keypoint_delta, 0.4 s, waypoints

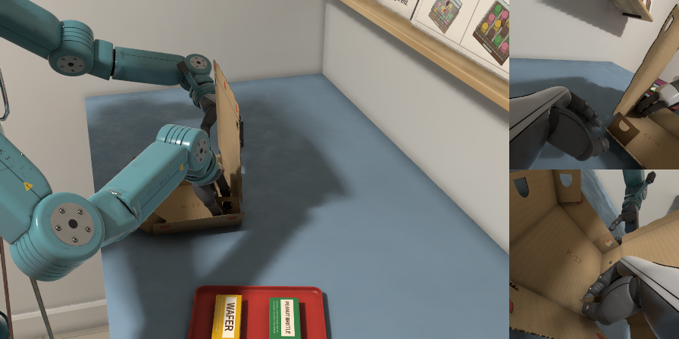R -66 658 1018, 28 96 -2, 10 0 100, 0, tips 14 38 123, 21 50 124, 4 50 124. L -85 629 1228, -23 53 -82, -97 -8 23, 19, tips 15 -30 124, 21 -64 126, 4 -64 125. Base. Camera 1475, 0 48 87, 100 0 0

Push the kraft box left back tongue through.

R500508500498499497498500497t503510497i500497499m500499500 L507513495496501502505502501t499500500i500500500m500500500 B500500500
